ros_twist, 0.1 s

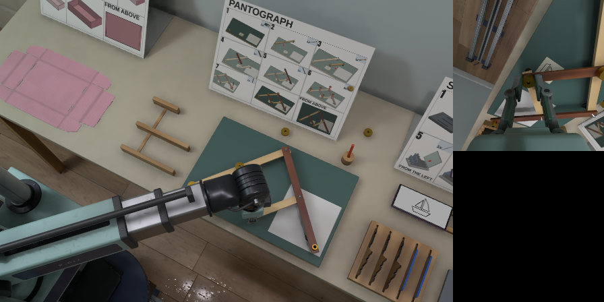R 463 423 68, 0 0 -100, -59 81 0, 23. Base. Camera 617 131 1239, -23 33 -92, 87 48 -5

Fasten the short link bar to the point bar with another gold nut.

twist: {linear: {x: 0.000, y: 0.000, z: 0.000}, angular: {x: 0.00, y: 0.00, z: -2.25}}
gripper: {position: 0.000}
cmd_vel: {linear: {x: 0.000, y: 0.000}, angular: {z: 0.00}}
